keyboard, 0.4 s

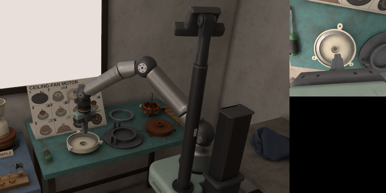R -262 851 1398, 1 100 0, 74 0 68, 0. Camera 1748, 3 41 91, 100 -6 0

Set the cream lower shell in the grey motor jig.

> a7 f11 s2
